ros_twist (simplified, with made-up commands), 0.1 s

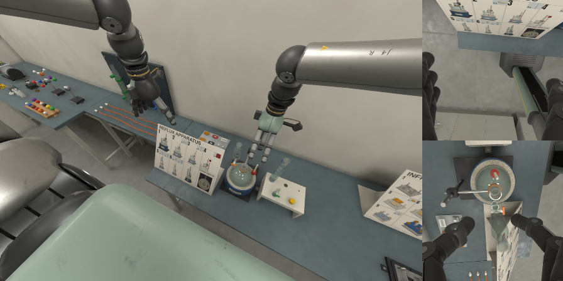R 533 7 391, -6 1 -100, -100 -3 6, 43, tips 0 -31 145, 23 97 134, 0 30 147, -23 102 130. L 399 394 488, 0 0 -100, 0 -100 0, 126, tips 0 76 145, 23 -74 147, 0 -74 147, -23 -74 147. Base. Camera 124 36 829, 57 27 -77, 43 -90 0

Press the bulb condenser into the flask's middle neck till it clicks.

right_twist: {linear: {x: 0.042, y: -0.216, z: -0.046}, angular: {x: 0.00, y: 0.00, z: -0.04}}
right_gripper: {position: 0.043}
right_thumb: {thumb_x: 0.000, thumb_y: 0.000, thumb_z: 0.000}
right_index: {index_x: 0.000, index_y: 0.000, index_z: 0.000}
right_middle: {middle_x: 0.000, middle_y: 0.000, middle_z: 0.000}
right_ring: {ring_x: 0.000, ring_y: 0.000, ring_z: 0.000}
left_twist: {linear: {x: 0.000, y: 0.000, z: 0.000}, angular: {x: 0.00, y: 0.00, z: 0.00}}
left_gripper: {position: 0.126}
left_thumb: {thumb_x: 0.000, thumb_y: 0.000, thumb_z: 0.000}
left_index: {index_x: 0.000, index_y: 0.000, index_z: 0.000}
left_middle: {middle_x: 0.000, middle_y: 0.000, middle_z: 0.000}
left_ring: {ring_x: 0.000, ring_y: 0.000, ring_z: 0.000}
cmd_vel: {linear: {x: 0.000, y: 0.000}, angular: {z: 0.00}}
